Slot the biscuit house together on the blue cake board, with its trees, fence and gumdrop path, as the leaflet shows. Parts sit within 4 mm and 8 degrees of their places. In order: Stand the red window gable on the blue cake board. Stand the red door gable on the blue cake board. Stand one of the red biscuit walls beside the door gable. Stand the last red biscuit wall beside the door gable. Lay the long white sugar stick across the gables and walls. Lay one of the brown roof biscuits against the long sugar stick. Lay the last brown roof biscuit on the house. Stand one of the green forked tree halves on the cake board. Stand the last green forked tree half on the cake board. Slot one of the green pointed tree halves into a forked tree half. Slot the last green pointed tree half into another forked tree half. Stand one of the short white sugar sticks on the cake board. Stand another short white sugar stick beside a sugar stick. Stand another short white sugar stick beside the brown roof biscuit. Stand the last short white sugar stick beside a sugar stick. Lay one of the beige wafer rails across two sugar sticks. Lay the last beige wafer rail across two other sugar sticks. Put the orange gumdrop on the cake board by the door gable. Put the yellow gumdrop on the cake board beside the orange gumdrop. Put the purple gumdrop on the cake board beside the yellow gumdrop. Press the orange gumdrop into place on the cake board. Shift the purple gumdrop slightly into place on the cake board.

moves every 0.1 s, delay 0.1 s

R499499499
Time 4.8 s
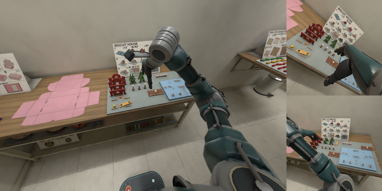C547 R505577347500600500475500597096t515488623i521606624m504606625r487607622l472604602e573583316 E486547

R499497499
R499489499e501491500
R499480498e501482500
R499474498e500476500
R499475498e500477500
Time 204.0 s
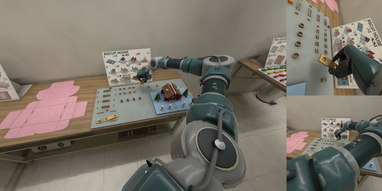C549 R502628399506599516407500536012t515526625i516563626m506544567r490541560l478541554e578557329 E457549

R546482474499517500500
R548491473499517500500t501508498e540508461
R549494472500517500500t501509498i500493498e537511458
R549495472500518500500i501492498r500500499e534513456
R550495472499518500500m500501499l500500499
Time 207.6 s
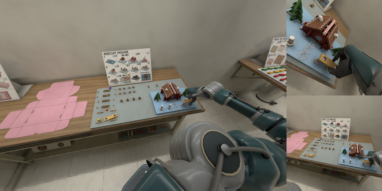C549 R583636358515599502479501598012t515527625i515564626m506544567r490542560l479541554e613570258 E457549

R499506499
R498505500
R499506500t499506499i501493498e501497503
R499506500e501494506
R499506499e501493506
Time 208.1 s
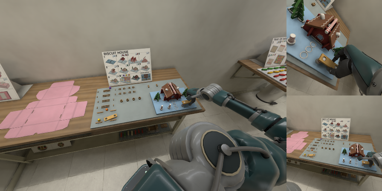C549 R583639358515599502479501598012t515526625i515563626m506544567r490542560l479541554e613570259 E457549

R498505500e500497506
R499506499
R499506500
R499506500
R498505500
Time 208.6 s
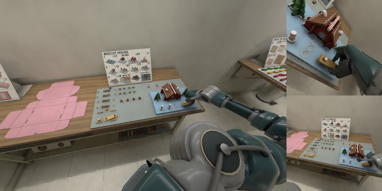C549 R583642358515599502479501598013t514526625i515563626m506544567r490542560l479541554e613569260 E457549

R498506499
R499506499
R499505500
R499503500
Rt502507499
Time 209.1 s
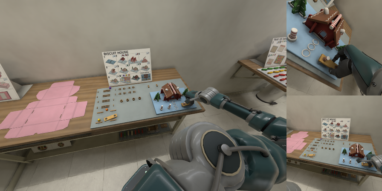C549 R583645358515599502479501598013t514526625i515563626m506544567r490542560l479541554e613570261 E457549

hold
hold
hold
Rt500504499i500497499
R499498500t500501500i500499500
Rt500499500i500501500
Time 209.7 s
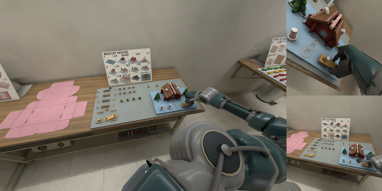C549 R583645358515599502479501598013t515526625i515564626m506544567r490542560l479541554e613570261 E457549

Rt500498500i500501500
Rt500497500i500502500
Rt500497500i500503500
Rt500494500i500509500m500500502r500500502l500500502
Rm500499504r500499503
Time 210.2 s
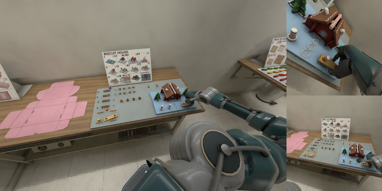C549 R583645358515599502479501598018t515523625i515567626m506544568r490542560l479541554e613570261 E457549

Rt501497499i500506499r500498503
Rm500499504r500499503l500500502
Rm500500502
R498497499t500504500i500498500m500500502r500500502l500499503
R498490499t500506500i500495500m500500499r500500499l501499500
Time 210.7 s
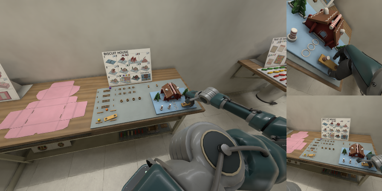C549 R583645358515599502479501598025t515519624i515574625m506543573r490540564l478540557e613570261 E457549

R499481500t500502500i500498500m500500501r500500501l501499502
R499474500t500503500i500496500l500499500e501490499
R494470499t500498500i500501500l500500501e501491498
R483467497e501492499
R469470495500499501500e501493503
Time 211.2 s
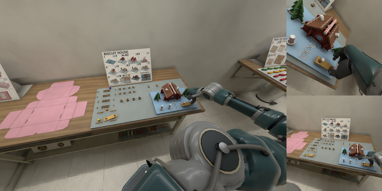C549 R583635358515599502479501598018t515523624i515570625m506543574r490540566l479539559e613566259 E457549

R454481492500498501500e500500510
R444493491499498501500e499506520
R439502490499498502500e498510526
R440506491499497502500e496510532
R440508490499497502500e495510536
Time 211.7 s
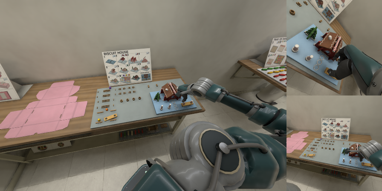C549 R561627354514599502476501597021t515522624i515572625m506543574r490540566l479539559e613566265 E457549

R440508489499497502500e492507542
R440509489499498502500e489504548
R440508490499498502500e484495557
R441508490500498501500e477482567
R441508490500497501500e469473572
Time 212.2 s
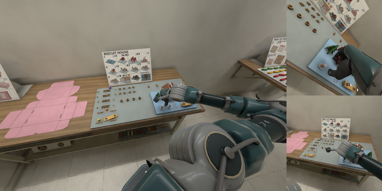C549 R532632348510599501472502596021t515522624i515572625m506543574r490540566l479539559e608569288 E457549

R440508489500497502500e458474573
R439508489499497503500
R439508488
R440508488499498502500
R441508488499498502500
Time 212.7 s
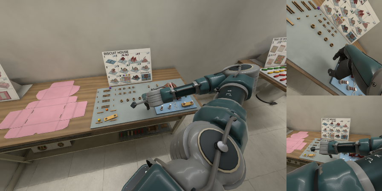C549 R500636342507600501468502595021t515522624i515572625m506543574r490540566l479539559e579558328 E457549

R441507488499497502500
R441507488500497502500
R442508487500498502500
R442508488500498502500
R442507488499498502500
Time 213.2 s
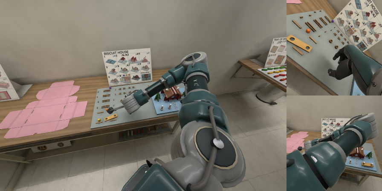C549 R474640336505600500464502593021t515522624i515572625m506543574r490540566l479539559e553559341 E457549

R443507488499497502500e443508506
R446507489500497502500e447508502
R452507490500498502500e454508499
R461508491500499502500e463509497
R473509494500499502500e476508497
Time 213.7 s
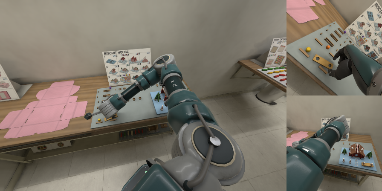C549 R445645331502600499461502592021t515522624i515572625m506543574r490540566l479539559e521564344 E457549

R484509496e485508497
R493505498e495504499
Re499501500
hold
hold
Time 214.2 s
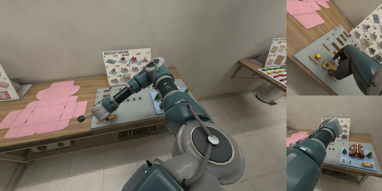C549 R439648330501600499460502592021t515522624i515572625m506543574r490540566l479539559e517566343 E457549

hold
hold
R501500498
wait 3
R501504498500499500500
R502508497
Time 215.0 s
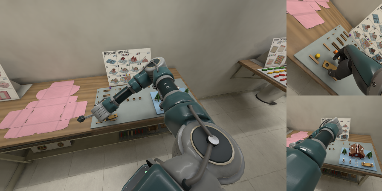C549 R439648330501600499460501591021t515522624i515572625m506543574r490540566l479539559e517566343 E457549

R502511497
R501511498
R500509499
R500506499
R500503499
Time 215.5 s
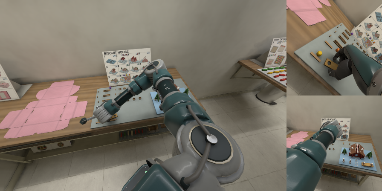C549 R440652329501600499459502591021t516522624i515572625m506543574r490540566l479539559e517569343 E457549

Rt499500500
R500501499500499500500
hold
hold
Rt499505500i500496500
hold
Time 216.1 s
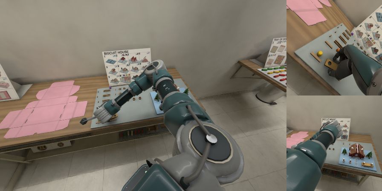C549 R440653329500600499458501591021t516521624i515571625m506543574r490540566l479539559e517569343 E457549

R501501498
Rt500504500i500496500
Rt500504500i500496500
Ri500496500
Rt500504500i500495500
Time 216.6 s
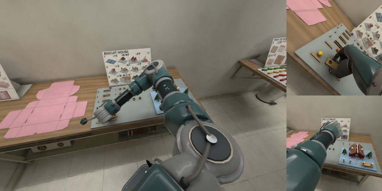C549 R440653329500600499458501591013t515528624i515569625m506543574r490540566l479539559e517569343 E457549

Rt500499500i500494500
Rt500502499i500495499
R501501498t500506498i501493498m500500497r500500497l500500497
R501495498t501507498
R501487498t501508499i501493499m500500497r500500497e503490502
R504477500500501500500m500500497r500500497l501501498e507484503
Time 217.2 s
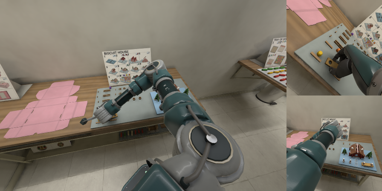C549 R440652329500600499458501591011t515529624i515566625m506543571r490540563l479539557e518568343 E457549

R511472501m500500497r500500497l501501498
R526475503500502500500i501493498m500500497r500500497l500501498
R542481506500503500500
R552487508500504500500m500500497r500501498l500500498e553491500
R555490509500504500500e557491496
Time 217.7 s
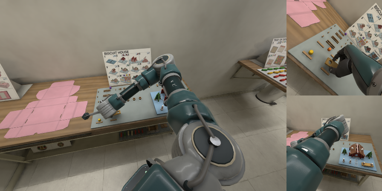C549 R452641331500600499461501592010t515529625i515566626m506543568r490540560l479541554e534561344 E457549

R555491509500504500500e560493491
R555491509500504499500m500501499r499501499e563492487
R555491508500504499500
R555491508500504500500
R556491509500504500500
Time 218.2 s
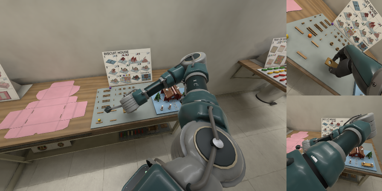C549 R479637336500600499468501595011t515529625i515566625m507544565r490541558l479541553e565559337 E457549

R556491509500504500500
R556491509500504499500
R556491509501504499500
R556491509501504500500e556505437
R556492508500504500500e549506434
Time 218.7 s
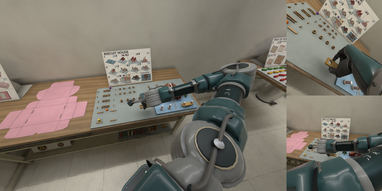C549 R504632341500600499474501596011t515529625i515566625m507544565r490541558l479541553e590559319 E457549

R554493507500503500500e539505435
R551494508500503500500e529501441
R544499507500503500500
R536504506500503500500
R522510503
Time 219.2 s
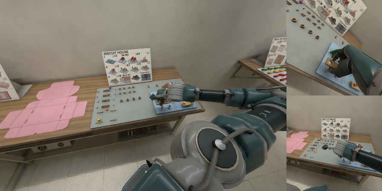C549 R529629346499600499479501598011t515529625i515566625m507544565r490541558l479541553e609560289 E457549

R511512502
R503509500
hold
hold
hold
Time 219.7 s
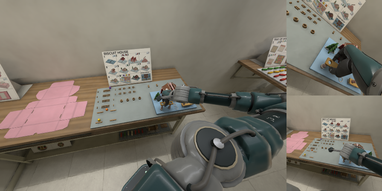C549 R536633347499600499481501598011t515529625i515566625m507544565r490541558l479541553e610559284 E457549

R499501499499499499500
R499502498498497497500
R499504498497496497500
R499505498498497498500
R499505499
R500506499
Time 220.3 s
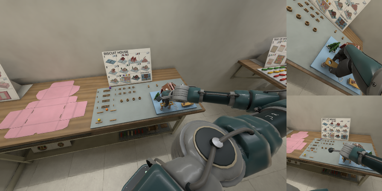C549 R536635347502600496476505597011t515529625i515566625m507544565r490541558l479541553e610558287 E457549

R500506499
R499506499
R499505499
R499506500
R499506499
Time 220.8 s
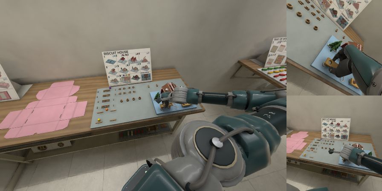C549 R536638347502600496476505597011t515529625i515566625m507544565r490541558l479541553e609558288 E457549

R499506499
R499505499
R499506499
R499505499
R499505500
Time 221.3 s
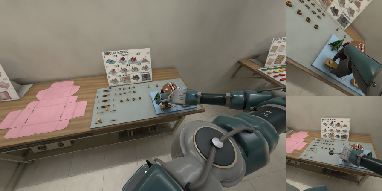C549 R536641347502600496477505597011t515529625i515566625m507544565r490541558l479541553e609558289 E457549

R499506499
R499506499
R500506499e500503500
R500505500e500504500
R499504499
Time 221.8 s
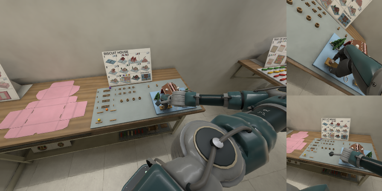C549 R536644347502600496477505597011t515529625i515566625m507544565r490541558l479541553e608559290 E457549

R499502499
hold
hold
R499499499t500504499i500497499
Rt499500500i500499500
R499498499t500499500i500501500
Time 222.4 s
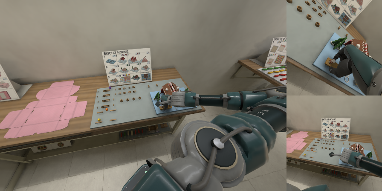C549 R536644347502600496477505597011t515529625i515567625m507544565r490541558l479541553e608559290 E457549

Rt500498500i500501500
Rt500498500i500502500
Rt500497500i500503500
Rt500492500i500507500m500499503r500500502l500500502
Ri500505500m500500506r500498503
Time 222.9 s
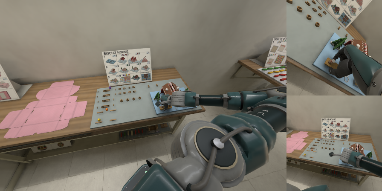C549 R536644347502600496477505597018t515525625i515571626m507544565r490541558l478541553e608559290 E457549

Rm500499507r500499506l501498503
R499500500m500500506l501498503
Rl501499503
Rr500500502
R499500499r500500502l500500502
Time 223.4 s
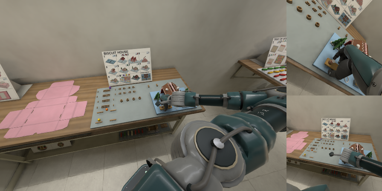C549 R536644347502600496477505597025t515519625i515574626m507544573r490540564l479539558e608559290 E457549

Rm500500501
hold
R499496499t501506500i500494500l500500501
R499488499
R499480499t500506500i500494500
R499473499t500505499i500495499m500500499l501501500
R490474499501502501500t500501500i500499500m499500500
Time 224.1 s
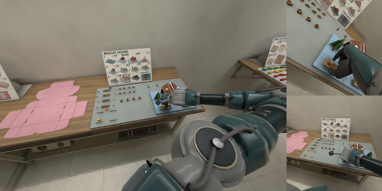C549 R536639347502600496476505597015t515525625i515568626m507544574r490540566l478539560e609558288 E457549

R472482500501506503500
R454492500501510505500m500500501
R444500501501513506500
R441505501502513506500
R440507501502513506500
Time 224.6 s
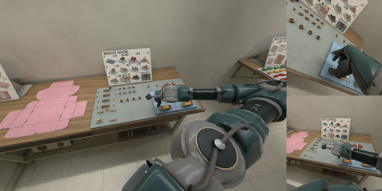C549 R518633347495600498491502600015t515526625i515568626m506543574r490540566l479539559e598559309 E457549

R440507500502514507500
R440507498502514507500
R441507498502514507500
R441507498502514507500
R441507498502514508500
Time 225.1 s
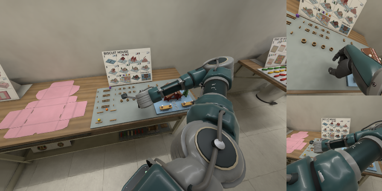C549 R492637347485599503512499599015t515526625i515568626m506543575r490540566l479539559e572558333 E457549

R441507498502514507500e429509523
R441506498502513507500e432508516
R441506498502513507500e434511509
R443507498502513507500e438514503
R444507498502514507500
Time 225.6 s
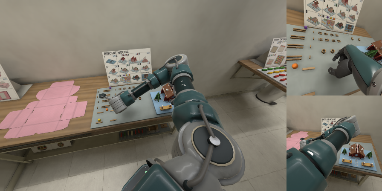C549 R462641347475596511535499594015t515526625i515568626m506543575r490540566l479539559e537564344 E457549

R447506499502513507500
R453506498502511506500
R464507499502508504500
R475509499501506503500
R486509499e484505495
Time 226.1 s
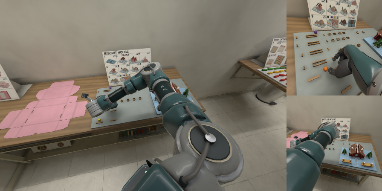C549 R436645347469593520554500584015t515526625i515568626m506543575r490540566l479539559e509573340 E457549

hold
hold
hold
R500499499
R499500499
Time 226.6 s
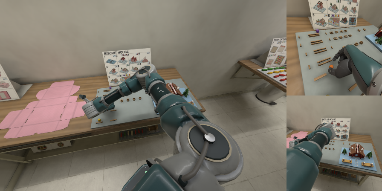C549 R434647347468592520556501583015t515526625i515568626m506543575r490540566l479539559e507573340 E457549

R499504498
R500508497501500501500
R500512497
R500512498
R500510498
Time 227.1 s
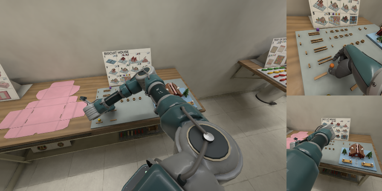C549 R434651346467592521556501583015t515526625i515568626m506543575r490540566l479539559e507575339 E457549

R500505498
R500502498
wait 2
R500500499
hold
R501500499
hold
Rt499500500
Rt499500499
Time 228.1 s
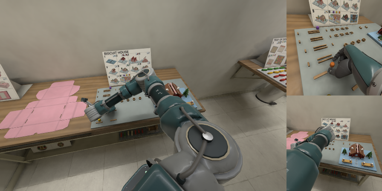C549 R434653346467592521556501583014t515526624i515567626m506543575r490540566l479539559e507576339 E457549

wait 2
Rt500504500i500494500
Rt500503501
Rt500503501i500494500
Rt500504500i500493499
Rt500505500i501494500
Rt500506500i501494500
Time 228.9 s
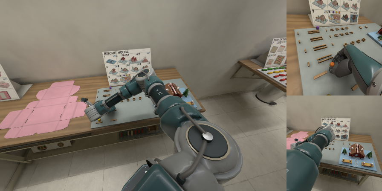C549 R434653346467592521556501583007t515530625i516560626m506543575r490540566l479539559e507576339 E457549

Rt500504499i501497499m500500499
Rt500507497i501494497m500500497r500500497l500500497
hold
Rt500509498i501492498m500500497r500500497
Rt500508499i500493499m500500497r500500497l500500498
